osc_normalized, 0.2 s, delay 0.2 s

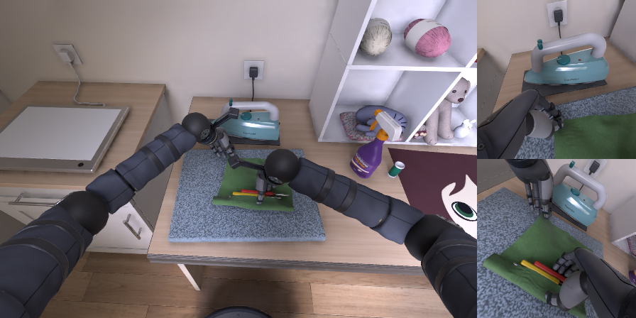R 485 -63 789, -22 13 -97, 97 -11 -23, 44, tips 15 17 124, 21 76 125, 4 77 125, -12 77 121, -27 79 109. L 644 24 795, -13 -45 -89, -97 -14 21, 0, tips 15 -41 125, 22 -51 126, 3 -48 125, -13 -47 122, -28 -49 109. Base. Head 0 50. Camera 127 0 1378, 64 0 -77, 0 -100 0

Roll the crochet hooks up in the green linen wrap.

[0.002, -0.008, -0.012, -0.014, -0.063, 0.001, 0.13, 0.000, 0.004, -0.006, 0.000, 0.000, 0.000, 0.000, 0.000, 0.000, 0.000, -0.006, 0.000, 0.000, 0.000, 0.000, 0.000, 0.000, 0.000, 0.000, 0.000, 0.000, 1.00, 0.000, 0.000, 0.000, 0.000, 0.000, 0.000, 0.000, 0.000, 0.000, 0.000, 0.000, 0.000, 0.000, 0.000, 0.000, 0.000, 0.000, 0.000, 0.000, 0.000]
